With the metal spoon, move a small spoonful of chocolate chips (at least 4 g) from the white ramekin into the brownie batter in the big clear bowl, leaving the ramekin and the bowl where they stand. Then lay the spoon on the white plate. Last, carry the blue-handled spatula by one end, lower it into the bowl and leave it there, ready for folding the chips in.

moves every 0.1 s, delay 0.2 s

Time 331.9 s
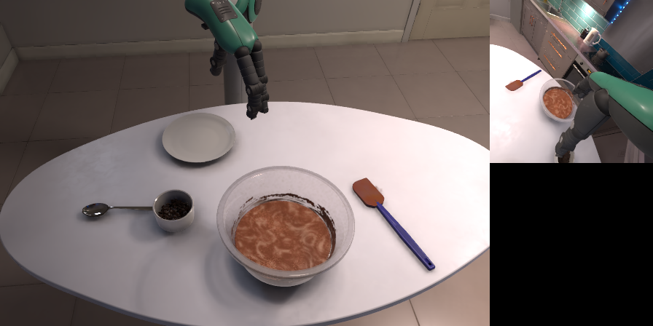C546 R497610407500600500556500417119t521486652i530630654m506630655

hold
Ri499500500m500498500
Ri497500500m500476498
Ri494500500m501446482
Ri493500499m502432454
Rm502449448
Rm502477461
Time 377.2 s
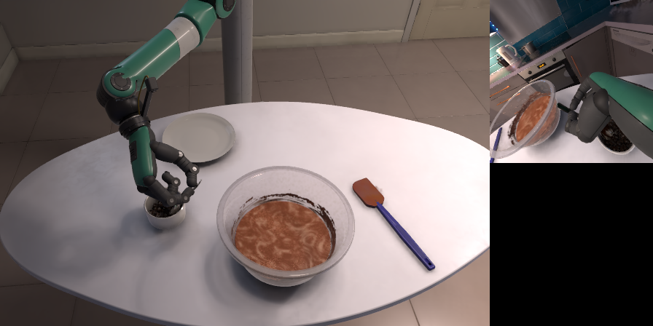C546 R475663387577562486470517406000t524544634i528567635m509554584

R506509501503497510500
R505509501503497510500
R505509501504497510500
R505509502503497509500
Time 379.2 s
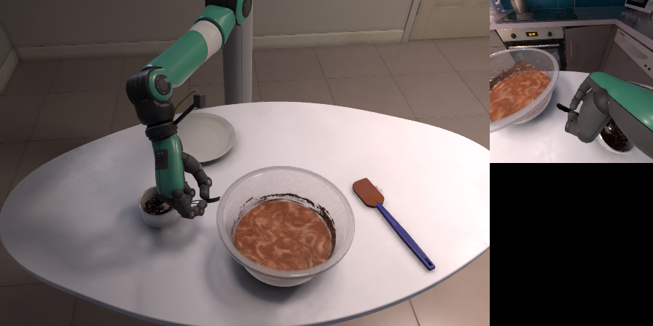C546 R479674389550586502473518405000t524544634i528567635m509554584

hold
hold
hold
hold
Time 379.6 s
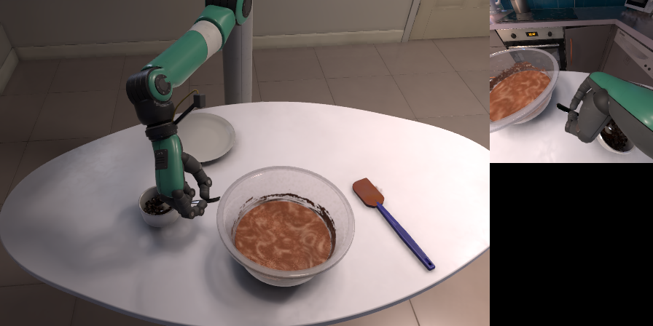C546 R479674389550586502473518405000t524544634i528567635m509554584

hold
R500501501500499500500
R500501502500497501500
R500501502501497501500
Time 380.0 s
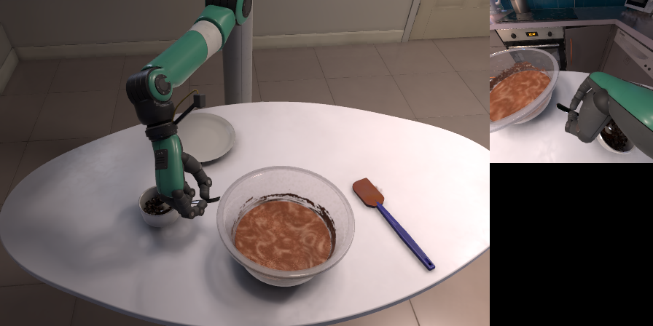C546 R479674389550586502473518405000t524544634i528567635m509554584

R500501502501497501500
R499501502501497501500
R499501503501497501500
R500500503501497501500
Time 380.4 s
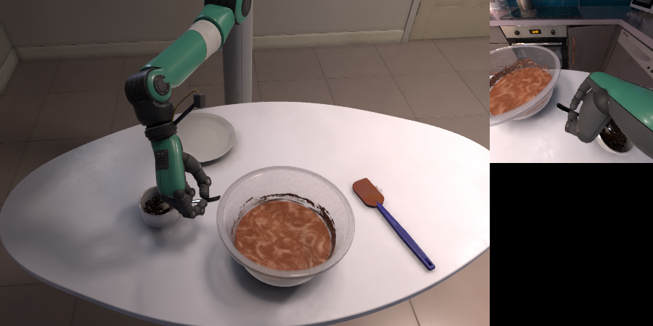C546 R479674390549587505477518404000t524544634i528567635m509554584

R500500503501497501500
R499501502501497501500
R499501502501497501500
R499501503501497501500
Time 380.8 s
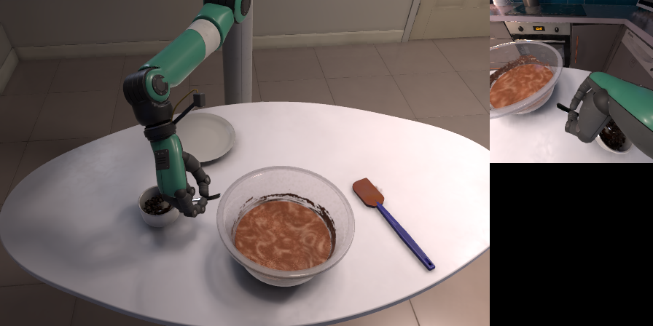C546 R479675391547588509481520404000t524544634i528567635m509554584

R499501503500497501500
R499501502500497501500
R500501502501497501500
R500501502501497501500
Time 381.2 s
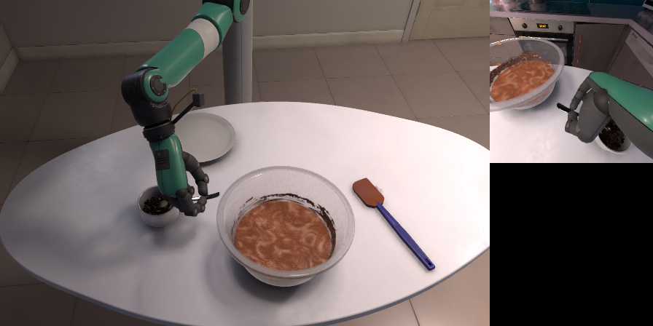C546 R478675392545589511485520403000t524544634i528567635m509554584

R499501503500497501500
R499501503500497501500
R499501503501497500500
R499501503501497501500
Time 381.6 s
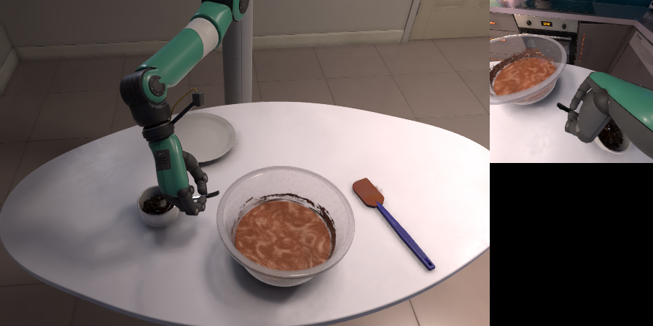C546 R478676394542589514489520403000t524544634i528567635m509554584

R499501503501497501500
R500501502500497501500
R499501501500497501500
hold
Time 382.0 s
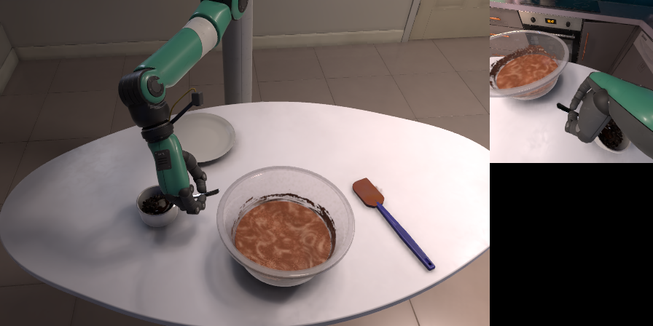C546 R477676395540590517494522403000t524544634i528567635m509554584

hold
R500500501
hold
hold
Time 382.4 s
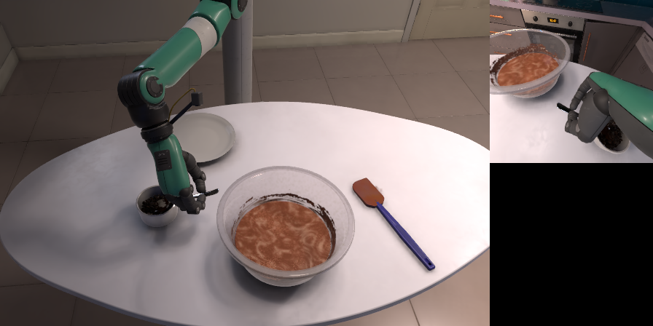C546 R477676395539590518496522402000t524544634i528567635m509554584

hold
hold
hold
hold
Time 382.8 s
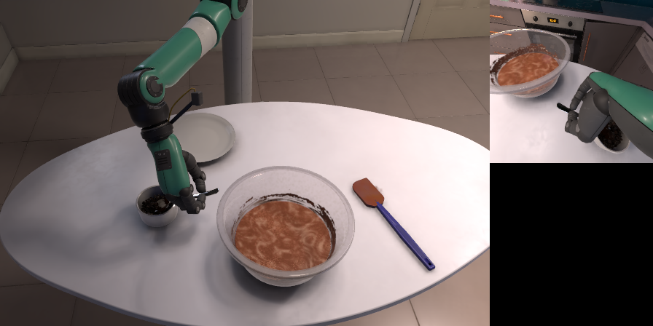C546 R477676395539590518496522402000t524544634i528567635m509554584

R499501501500499501500
R499502502500498502500
R499502502500497502500
R498502502500497503500
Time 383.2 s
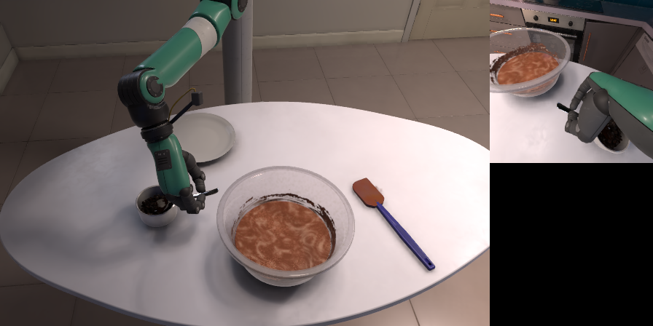C546 R477677396538591519496521402000t524544634i528567635m509554584

R498502502500497503500
R500502503500497504500
R501501502500498505500
R501502502500498505500
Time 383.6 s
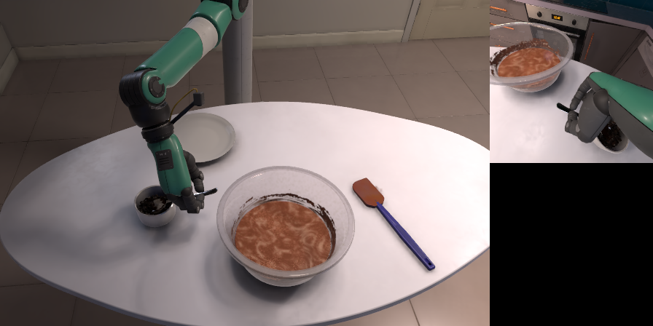C546 R476678397533592520500521402000t524544634i528567635m509554584

R501502502500497504500
R501502502500497505500
R501502502500497505500
R502502503500497505500
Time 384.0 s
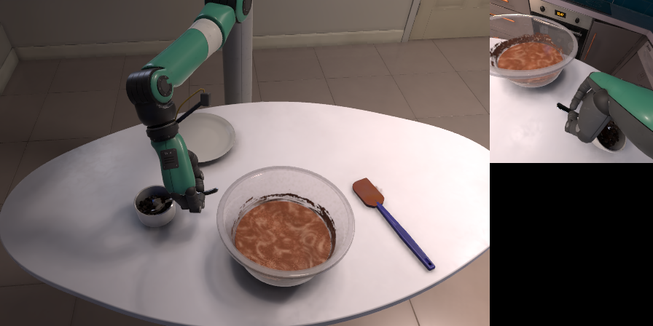C546 R476678398525594521502521402000t524544634i528567635m509554584

R502503505500496507500
R503503506500494508500
R503503506499493508500
R503503506499492509500
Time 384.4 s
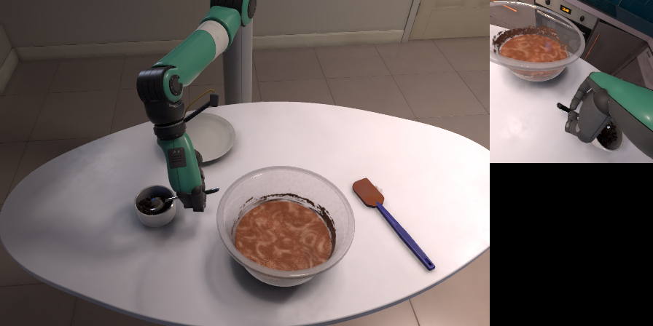C546 R476680399515596522505521402000t524544634i528567635m509554584

R502503506499492509500
R501504507498493508500
R501504508498491509500
R501503510499489509500
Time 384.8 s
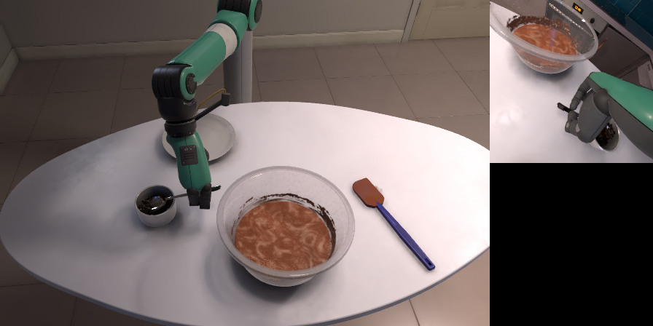C546 R476681402499598521514521403000t524544634i528567635m509554584

R500503511499489509500
R499503511499489509500
R498503510498488510500
R498502510498489509500
